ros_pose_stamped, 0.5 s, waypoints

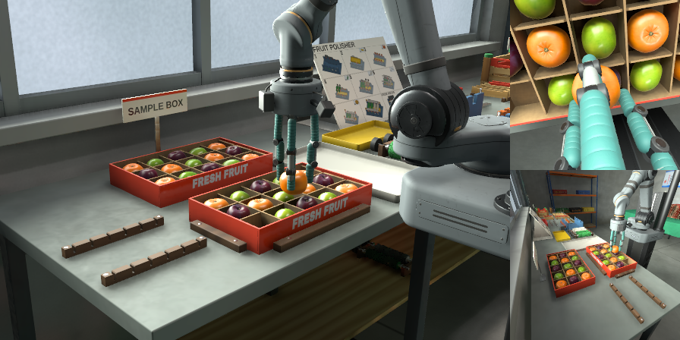R 394 169 96, -1 0 -100, 54 -84 0, 53. Base. Camera -337 1021 497, 66 -67 -33, -71 -71 1
pose: {position: {x: 0.3936, y: 0.1686, z: 0.0957}, orientation: {x: 0.959, y: 0.283, z: -0.004, w: 0.001}}
gripper: {position: 0.0529}
base: {forward: 0.0000, left: 0.0000, turn_left: 0.000}

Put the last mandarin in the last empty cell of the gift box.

pose: {position: {x: 0.3708, y: 0.2694, z: 0.0909}, orientation: {x: 0.958, y: 0.285, z: -0.002, w: -0.003}}
gripper: {position: 0.0510}
base: {forward: 0.0000, left: 0.0006, turn_left: 0.000}
